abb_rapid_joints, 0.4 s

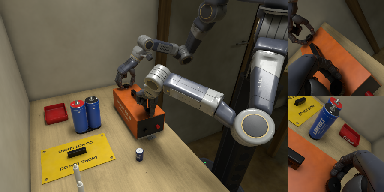R joints 58 30 -73 101 27 -72 6, 500 -182 128, 0 0 -100, 96 28 0, 34, tips 15 22 124, 24 71 125, 6 72 125, -10 39 63, -22 39 56. L joints 47 46 -83 95 70 -72 -44, 420 63 127, 0 2 -100, -11 99 2, 35, tips 15 -22 125, 24 -71 125, 7 -72 125, -10 -41 63, -21 -38 58. Torso joints 688. Base. Camera 563 734 611, -15 -85 -51, -99 16 3
T_ROB_R: MoveAbsJ [58.5,29.9,-72.6,101.3,26.7,-71.8,5.6], vmax, fine, tool0;
T_ROB_R: g_MoveTo 34.4;
T_ROB_R: Set_thumb [15.2,22.1,124.0];
T_ROB_R: Set_index [23.7,71.3,125.2];
T_ROB_R: Set_middle [5.7,71.6,125.1];
T_ROB_R: Set_ring [-9.5,39.3,62.8];
T_ROB_R: Set_little [-21.6,39.1,56.1];
T_ROB_L: MoveAbsJ [47.4,45.8,-83.2,95.4,70.3,-71.6,-44.3], vmax, fine, tool0;
T_ROB_L: g_MoveTo 34.6;
T_ROB_L: Set_thumb [15.2,-21.9,124.7];
T_ROB_L: Set_index [24.3,-71.2,125.3];
T_ROB_L: Set_middle [6.6,-71.7,125.4];
T_ROB_L: Set_ring [-9.9,-40.8,63.5];
T_ROB_L: Set_little [-21.1,-38.2,57.6];
Set_torso [687.9];
Set_base [0.0,0.0,0.0];

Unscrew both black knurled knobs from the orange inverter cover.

T_ROB_R: MoveAbsJ [33.1,27.9,-63.1,98.0,-9.1,-96.1,65.2], vmax, fine, tool0;
T_ROB_R: g_MoveTo 34.3;
T_ROB_R: Set_thumb [15.1,22.2,124.0];
T_ROB_R: Set_index [23.6,71.0,125.2];
T_ROB_R: Set_middle [5.8,71.4,125.0];
T_ROB_R: Set_ring [-10.4,40.2,65.1];
T_ROB_R: Set_little [-21.0,38.7,59.3];
T_ROB_L: MoveAbsJ [26.0,58.6,-78.5,70.8,93.3,-93.0,-95.1], vmax, fine, tool0;
T_ROB_L: g_MoveTo 34.5;
T_ROB_L: Set_thumb [15.9,-21.7,124.7];
T_ROB_L: Set_index [24.3,-70.8,125.2];
T_ROB_L: Set_middle [6.5,-71.8,125.3];
T_ROB_L: Set_ring [-9.9,-39.8,65.8];
T_ROB_L: Set_little [-20.8,-38.6,58.5];
Set_base [-0.1,-0.1,0.0];
